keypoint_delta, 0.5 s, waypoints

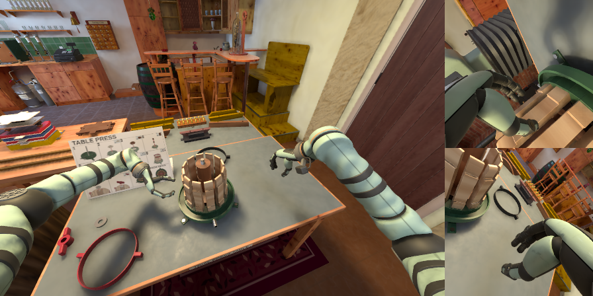R 203 401 372, 0 100 0, -50 0 86, 30, tips 13 18 105, 20 61 106, 5 60 106. L -202 481 363, 91 36 20, -15 -16 98, 42, tips 13 -12 104, 20 -66 105, 5 -67 106. Base. Head 0 32. Camera 629, 0 62 78, 100 1 0

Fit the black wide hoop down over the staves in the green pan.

R494479514497500502503501495i500500500m500500500 L485441555525493440470542453t500500500i500501500m500500500 B500500500 E499500
